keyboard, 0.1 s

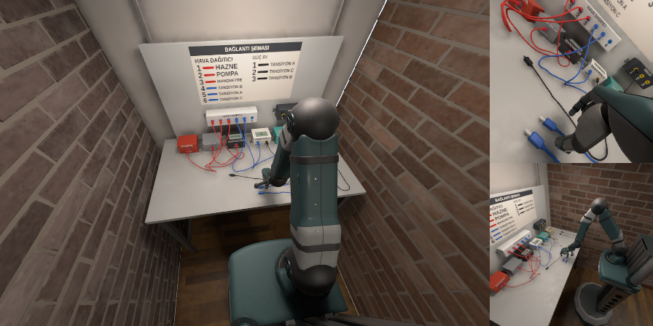R 111 760 494, 1 100 0, -8 0 100, 28, tips 15 17 125, 15 78 125, 6 43 74. Base. Head -7 50. Camera 811, 0 77 64, 100 0 0

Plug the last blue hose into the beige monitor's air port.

> a4 f8 x5 index 0 -1 0
